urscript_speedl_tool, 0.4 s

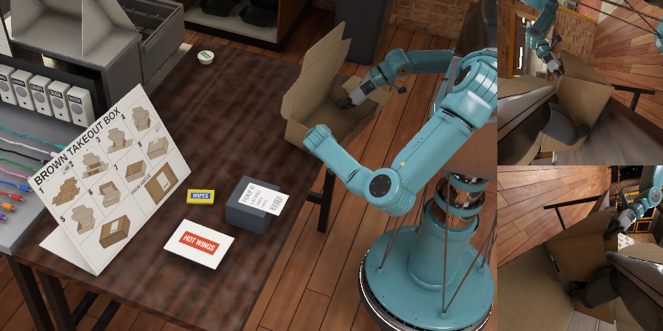R 325 1276 1567, -49 75 45, -63 5 -78, 0, tips 17 39 124, 22 51 125, 4 50 123. L 198 1273 1362, -41 83 39, -57 10 -82, 4, tips 16 -37 123, 22 -56 124, 4 -58 124. Base. Camera 2078, 1 71 71, 100 -2 0

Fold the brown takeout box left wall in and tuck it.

speedl(in_tool([-0.003, -0.009, -0.002, 0.00, 0.00, 0.00]), a=5) # right
rq_move(255) # right
set_thumb([-0.003, -0.060, 0.028]) # right
set_index([0.005, 0.040, 0.020]) # right
set_middle([-0.001, 0.013, 0.006]) # right
speedl(in_tool([0.000, 0.000, 0.000, 0.00, -0.01, 0.00]), a=5) # left
rq_move(255) # left
set_thumb([0.000, 0.000, 0.000]) # left
set_index([0.000, 0.000, 0.000]) # left
set_middle([0.000, 0.000, 0.000]) # left
set_base([0.000, 0.000, 0.000])
